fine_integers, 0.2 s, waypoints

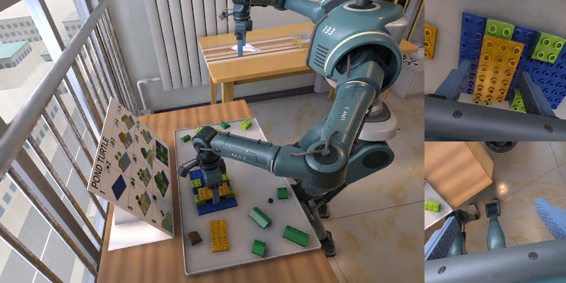R 420 -220 255, 0 0 -100, 0 -100 0, 110. L 443 417 41, -1 0 -100, 42 -91 0, 69. Base. Camera 286 943 700, 20 -74 -64, -98 -19 -8
41985,-21964,25500,-31413,6,-4,11000,44299,41731,4092,-30680,-6735,177,6873,0,0,0

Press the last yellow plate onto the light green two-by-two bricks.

41985,-21964,25502,-31413,6,-2,11000,44299,41731,4892,-30678,-6738,174,6873,-6,-3,1
